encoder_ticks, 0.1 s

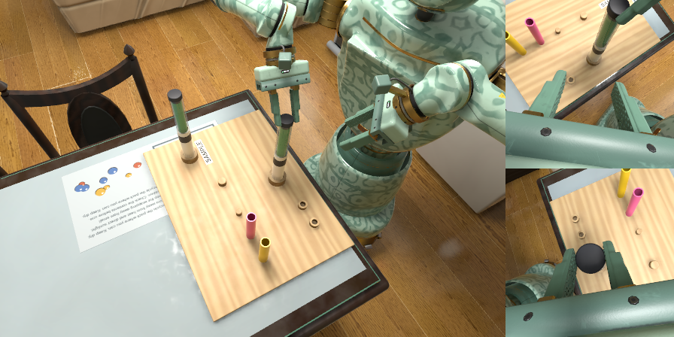R joints 116 47 -76 124 -107 80 -7, 484 -72 998, 27 53 -80, 90 -43 2, 33. L joints 133 47 -86 131 122 -74 -130, 437 61 1030, 31 -52 -80, -87 -49 -1, 56. Torso joints 173. Base. Camera 891 238 1568, -38 -39 -84, -74 68 2
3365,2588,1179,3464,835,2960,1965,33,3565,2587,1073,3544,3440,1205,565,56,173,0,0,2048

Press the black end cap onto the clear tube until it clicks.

3349,2586,1166,3461,830,2955,1964,20,3566,2585,1073,3539,3442,1204,563,56,171,0,0,2048
